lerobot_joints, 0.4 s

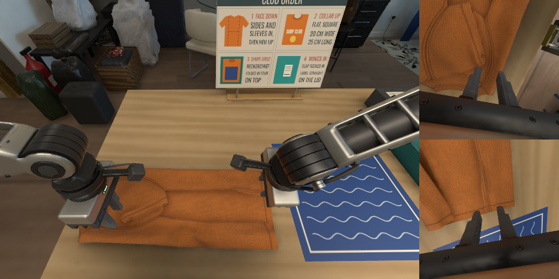R joints 100 37 -128 136 -125 66 18, 322 -136 872, 27 0 -96, 96 0 27, 28. L joints 94 62 -119 140 76 -73 -10, 250 210 881, -9 0 -100, -100 -1 9, 28. Torso joints 427. Base. Head 0 50. Camera 117 0 1296, 64 0 -77, 0 -100 0
{"right_j1.pos": 100.1, "right_j2.pos": 36.7, "right_j3.pos": -127.8, "right_j4.pos": 135.9, "right_j5.pos": -125.0, "right_j6.pos": 66.4, "right_j7.pos": 18.2, "right_grip.pos": 26, "left_j1.pos": 94.1, "left_j2.pos": 61.8, "left_j3.pos": -119.2, "left_j4.pos": 140.2, "left_j5.pos": 76.3, "left_j6.pos": -73.2, "left_j7.pos": -10.3, "left_grip.pos": 25, "t1.pos": 426.9, "forward.pos": 0.0, "left.pos": 0.0, "turn_left.pos": 0.0, "pan.pos": 0.1, "tilt.pos": 50.0}

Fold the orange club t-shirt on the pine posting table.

{"right_j1.pos": 104.7, "right_j2.pos": 37.9, "right_j3.pos": -124.8, "right_j4.pos": 133.6, "right_j5.pos": -108.5, "right_j6.pos": 64.6, "right_j7.pos": 8.1, "right_grip.pos": 26, "left_j1.pos": 96.9, "left_j2.pos": 61.4, "left_j3.pos": -116.2, "left_j4.pos": 137.5, "left_j5.pos": 86.8, "left_j6.pos": -76.3, "left_j7.pos": -14.9, "left_grip.pos": 25, "t1.pos": 426.8, "forward.pos": -0.2, "left.pos": 0.0, "turn_left.pos": 0.0, "pan.pos": 0.1, "tilt.pos": 50.2}
